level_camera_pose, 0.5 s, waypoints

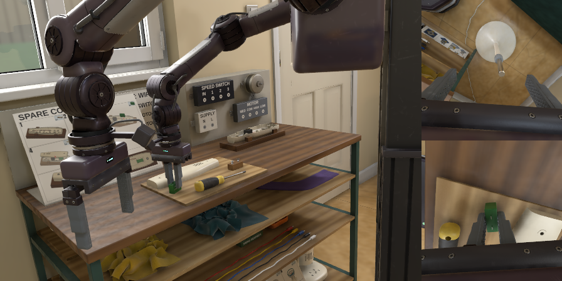R -140 397 1036, 0 100 0, -88 0 48, 18. L -191 269 553, 0 100 0, -34 0 -94, 110. Base. Camera 1182, -2 26 97, 100 8 0
R465599509500600500412500548018 L452567388500600500466500406110 B500500500

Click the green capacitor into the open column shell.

R465596509500600500412499548000
